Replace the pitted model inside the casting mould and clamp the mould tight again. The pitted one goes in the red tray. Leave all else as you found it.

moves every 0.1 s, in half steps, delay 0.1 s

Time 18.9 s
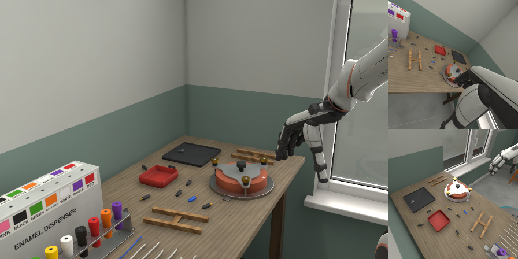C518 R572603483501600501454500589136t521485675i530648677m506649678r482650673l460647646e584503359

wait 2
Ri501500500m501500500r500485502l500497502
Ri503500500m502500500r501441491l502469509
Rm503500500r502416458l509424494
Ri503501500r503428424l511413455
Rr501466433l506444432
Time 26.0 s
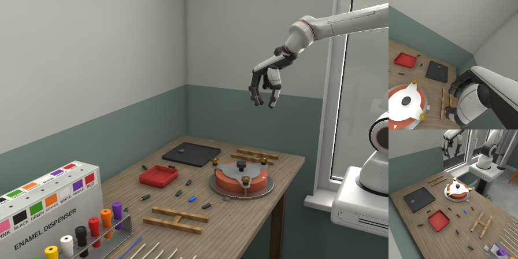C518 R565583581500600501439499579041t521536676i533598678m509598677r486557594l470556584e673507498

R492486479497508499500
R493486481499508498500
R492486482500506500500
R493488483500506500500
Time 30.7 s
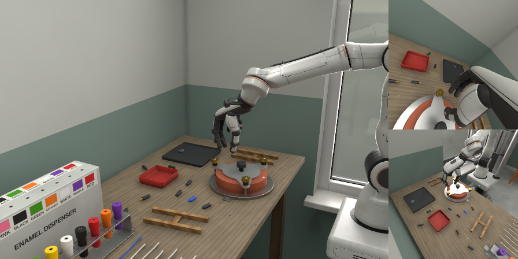C518 R526625571501600500447500584042t521535676i533598678m509598678r486557594l470556584e642535517

R478516501
R488506500
hold
hold
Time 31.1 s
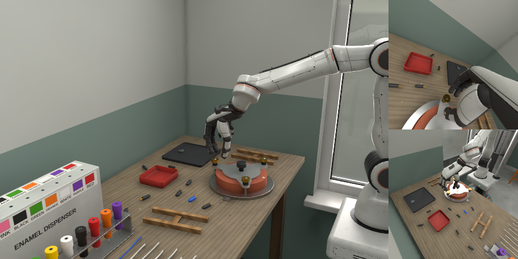C518 R522628571501600500446501584042t521535676i533598678m509598678r486557594l470556584e639535518

hold
R503498501
hold
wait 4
R503498501
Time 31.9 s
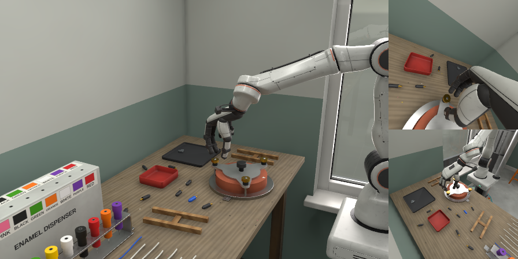C518 R522628571500600500446500584042t521535676i533598678m509598678r486557594l470556584e639535517

R504496502
hold
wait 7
R491510505
R483522510
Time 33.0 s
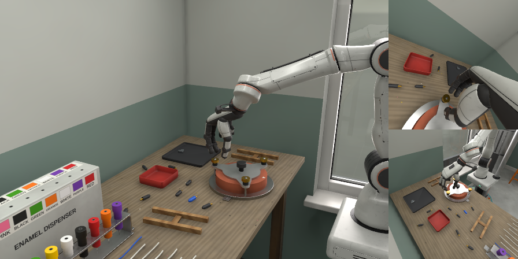C518 R522628572500600500446500584042t521535676i533598678m509598678r486557594l470556584e638535518

R484534509
R493540504
R498536501
R503530501
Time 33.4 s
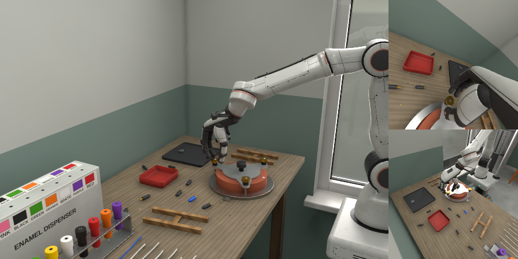C518 R519636573501600500446501584042t521535676i533598678m509598678r486557594l470556584e633536519

R503514501
hold
hold
R503494501t500505500i500495500m500496500
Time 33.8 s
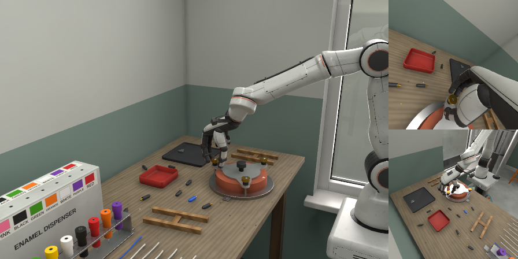C518 R519638573500600499446501584042t521535676i533598678m509598678r486557594l470556584e633536520

R503486501
R501486502501500502500i500495500m500496500
Rt500504500i500495500m500496500
R503496501i500495500m500496500
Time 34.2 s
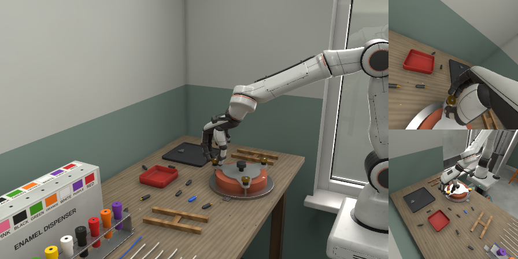C518 R519637573500600500446500584032t521540676i533592678m508594678r486557594l470556584e633536519

Rt500503500i500495500m500496500
Rt500503500i500495500m500496500
R502500499500498500500t500503500i500500499m500496500
R502500499500482500500t500503500i500500499m500496500
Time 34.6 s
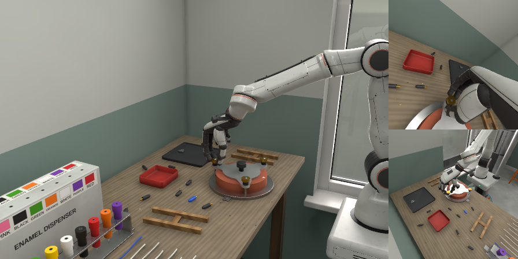C518 R519636573500600500445500584023t521544676i534589678m508589678r486557594l470556584e634536519

R503500501500466500500t500504500m500499500
R503498501500458500500t500499500
R503498501498458501500t501512497i499495499m500495498r500500498l501500498
R503498501498458501500t502524492i498488497m500489495r500500496l501500496
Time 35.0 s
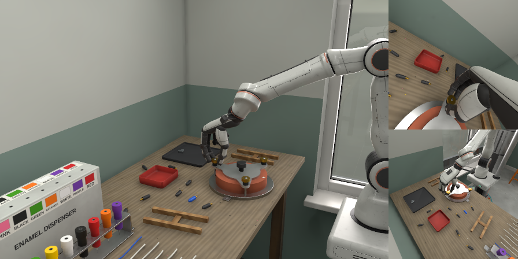C518 R519637573501600500424500565022t522545676i534589678m508588678r486557593l470556584e637535520

R502498499498458501500t503533487i498484495m500484493r500500496
R502498499499460503500t503531488r500500496l501501496
R502498499499462503500t503531488i498484495r500500496l501501496
R500496500498462501500i497485495m499484493r500500496
